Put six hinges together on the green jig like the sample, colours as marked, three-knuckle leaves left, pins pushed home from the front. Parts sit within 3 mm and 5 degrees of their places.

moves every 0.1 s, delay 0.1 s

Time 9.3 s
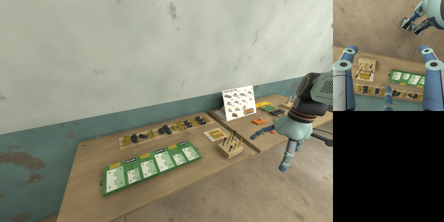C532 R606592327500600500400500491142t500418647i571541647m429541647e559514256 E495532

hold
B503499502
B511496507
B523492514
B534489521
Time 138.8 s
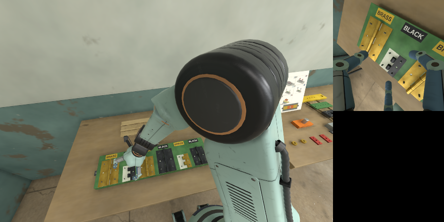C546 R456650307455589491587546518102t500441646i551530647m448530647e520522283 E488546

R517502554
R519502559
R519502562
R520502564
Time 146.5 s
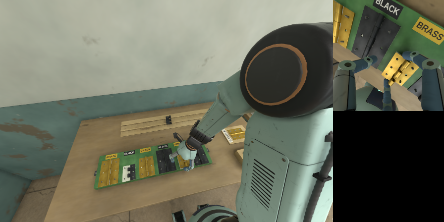C546 R518658313473596494594527518071t500463645i542519646m457520646e542517285 E488546

R501500499
R500501500
hold
hold
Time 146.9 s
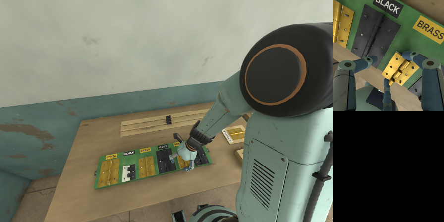C546 R518658312473596494594527518071t500463645i543518646m457520646e542517285 E488546

R500500501
hold
hold
hold
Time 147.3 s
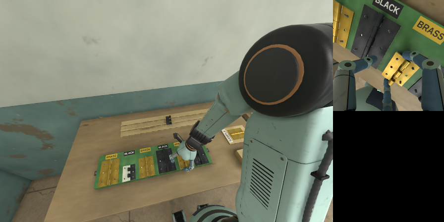C546 R518658313473596494594527518071t500463645i543518646m457520646e542517285 E488546

R500500500t500499500i487496498m513496498
R500501500t500494501i493500500m507500500
Rt500484501i503506500m498505500
R499500500t500480501i509509500m492508500
Rt500484500i511510500m492509500
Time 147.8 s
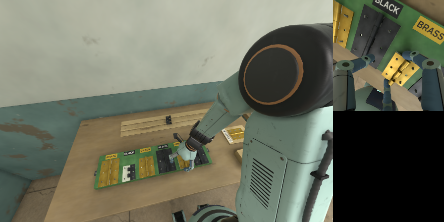C546 R518658313473596495594527518084t500449647i544520646m454524647e542517285 E488546

R499500500i511511500m494507500
R499500500t500497500i509511500m498504500
R499500500i507511500m500501500
Ri505510500
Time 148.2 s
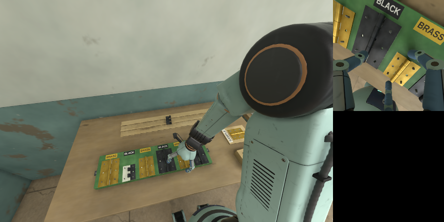C546 R518658313473596495594527518102t500441647i552528646m449530647e542517284 E488546

hold
hold
hold
R500497501i502506500
R500491502i502505500
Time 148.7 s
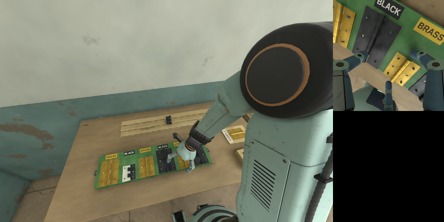C546 R517657313473596495594527519106t500441647i555534647m449530647e542516283 E488546

R498483508499501501500i499499500
R496478517i497495500
R494481530500502502500i497494500
R491489542500502503500
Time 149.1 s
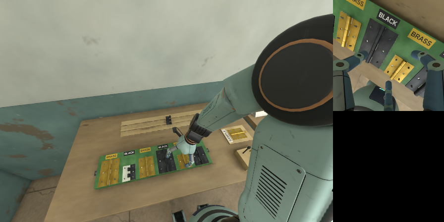C546 R516649321472596495594529517104t500441647i553532646m449530647e543515280 E488546

R489498552499503505500
R487503560499504506500i499499500
R487505562500504506500
R487505562500504506500
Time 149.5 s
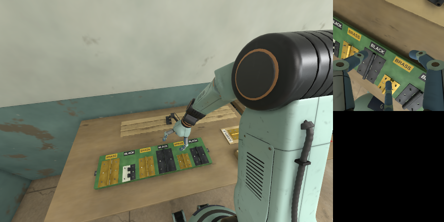C546 R510649345464593495593536512103t500441647i552530646m449530647e542523294 E488546

R487506562500505506500
R486506563500505506500
R487506560501504506500
R488507556501503505500
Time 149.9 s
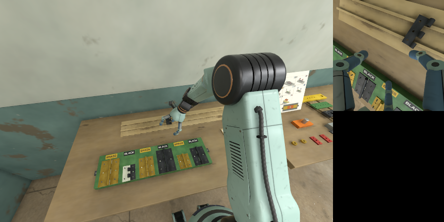C546 R504652371457590497590544506103t500441647i552530646m449530647e541536310 E488546

R490508546
R492507536
R494506525501501501500
R496505515
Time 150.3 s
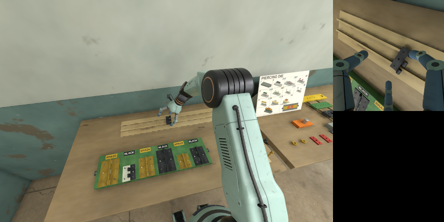C546 R501655387454589497589546504103t500441647i552530646m449530647e539548319 E488546

R498502506
hold
R500500500
hold
hold
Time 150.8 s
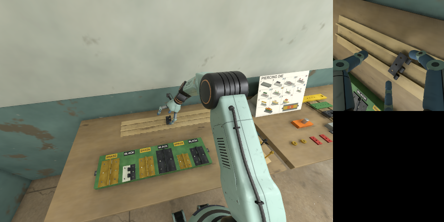C546 R500655389454589498589546504103t500441647i552530646m449530647e539550320 E488546

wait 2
R500507499500498500500
R500514498500496500500
R500516499
R500514500t500505500i494497500m505497500
